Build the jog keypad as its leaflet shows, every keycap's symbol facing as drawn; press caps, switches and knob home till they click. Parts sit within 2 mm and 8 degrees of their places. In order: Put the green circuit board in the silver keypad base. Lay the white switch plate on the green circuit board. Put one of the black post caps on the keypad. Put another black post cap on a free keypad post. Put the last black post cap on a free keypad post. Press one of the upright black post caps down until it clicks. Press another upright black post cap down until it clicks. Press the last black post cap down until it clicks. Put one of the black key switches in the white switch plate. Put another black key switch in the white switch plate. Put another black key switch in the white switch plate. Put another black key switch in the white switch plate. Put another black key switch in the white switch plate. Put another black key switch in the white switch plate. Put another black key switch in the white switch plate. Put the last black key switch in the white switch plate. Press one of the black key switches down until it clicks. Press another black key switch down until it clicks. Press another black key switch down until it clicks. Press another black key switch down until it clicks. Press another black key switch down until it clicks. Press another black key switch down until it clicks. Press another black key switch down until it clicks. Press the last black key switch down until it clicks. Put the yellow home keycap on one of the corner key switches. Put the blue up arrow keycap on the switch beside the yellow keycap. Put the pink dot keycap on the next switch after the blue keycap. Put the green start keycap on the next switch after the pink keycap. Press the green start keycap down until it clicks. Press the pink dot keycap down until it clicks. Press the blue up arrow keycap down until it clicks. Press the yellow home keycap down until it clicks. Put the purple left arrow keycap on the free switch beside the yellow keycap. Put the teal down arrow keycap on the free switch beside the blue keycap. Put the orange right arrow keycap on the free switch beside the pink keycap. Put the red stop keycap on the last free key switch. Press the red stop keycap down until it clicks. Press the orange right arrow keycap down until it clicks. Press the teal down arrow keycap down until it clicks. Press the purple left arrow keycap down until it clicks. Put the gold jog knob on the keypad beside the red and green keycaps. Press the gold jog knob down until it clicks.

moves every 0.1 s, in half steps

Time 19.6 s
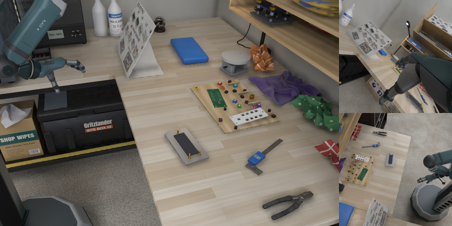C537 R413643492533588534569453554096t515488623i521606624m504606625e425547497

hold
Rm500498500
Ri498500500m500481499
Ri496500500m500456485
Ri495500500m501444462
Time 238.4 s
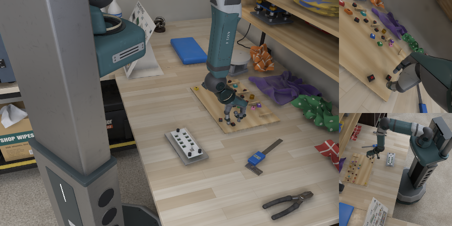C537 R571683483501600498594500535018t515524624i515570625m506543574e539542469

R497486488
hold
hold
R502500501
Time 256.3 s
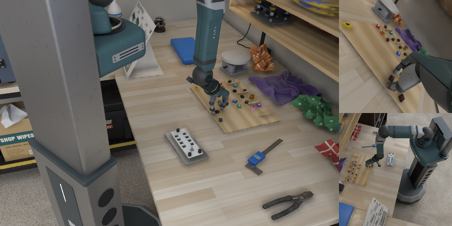C537 R558687507501600499584500554018t516524624i515570625m507543574e531547486

hold
R500502500t500505500i500495500
R500504500
hold
Rt500504500i500494500
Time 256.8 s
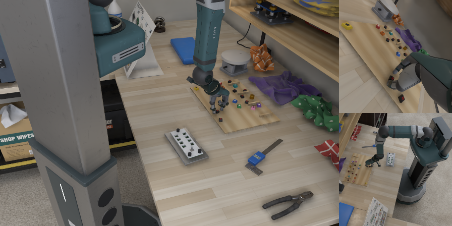C537 R559687507501600499584500554013t516528624i515568626m507543574e531547486

Rt499504500i500494500
Rt499504500i500493500
Rt500504500i501492499
Rt500504500i501491499
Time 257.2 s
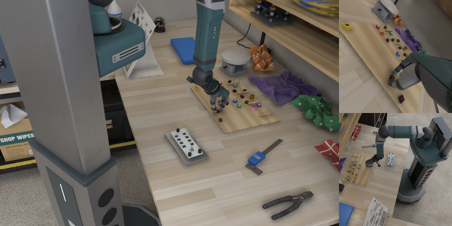C537 R559687507501600499584499554006t515532624i515564626m507543574e531547486

Rt500504500i501491499
Rt500504500
Rt500503499i501495498
Rt501507498i502492497m500500498
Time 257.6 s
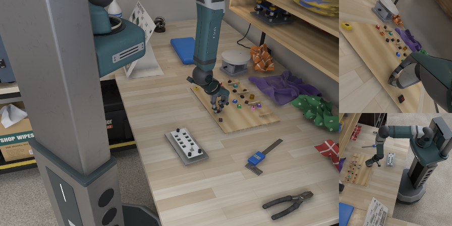C537 R559687507501600499584499554003t515534625i515560626m507543574e531547486

Rt501510496i502488495m500500497
R498502499i502489496m500500497
R500498498t501510497i502489497m500500497
R500494498t501511497m500500497
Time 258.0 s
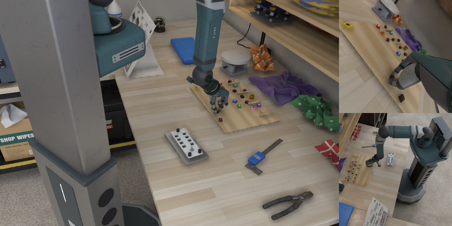C537 R558687507501600499584500554001t515535624i516558625m507543571e531547486

R500486498i501490497m500500497
R494472493
R484460485m500500497
R459462459500502500500
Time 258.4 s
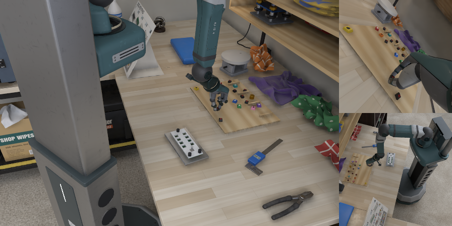C537 R557682505501600499584500554001t515535624i516558626m507544568e531541485

R436472433498504500500
R422484416498506500500m500500497
R419494413500508500500
R416500411500510500500
